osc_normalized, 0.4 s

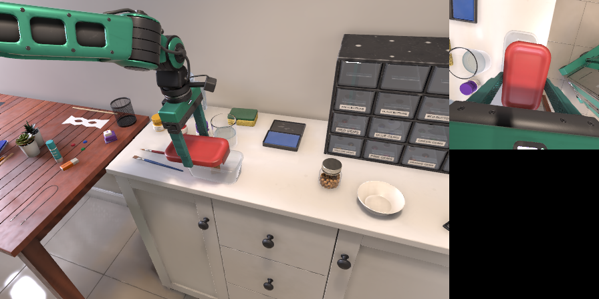R 569 -577 103, 0 -10 -100, -71 70 -7, 97. Camera -72 -437 613, 74 -25 -63, -39 -91 -9

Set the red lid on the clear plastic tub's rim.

[-0.003, -0.030, -0.011, -0.030, 0.001, -0.002, -0.48]
